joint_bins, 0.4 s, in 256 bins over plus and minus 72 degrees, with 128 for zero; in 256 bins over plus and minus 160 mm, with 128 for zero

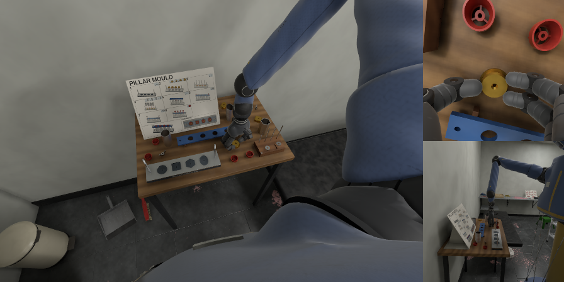R joints -66 143 18 120 -31 -7 59, 588 -358 9, 1 0 -100, -13 99 0, 30, tips 0 -27 158, 15 26 160, -15 25 160. Torso joints 826. Head -22 53. Camera 125 -35 783, 55 -22 -81, -38 -92 0

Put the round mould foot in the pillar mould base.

129 125 131 129 124 128 127 25 128 128 128 128 127 128 128 126 128 128 128 128
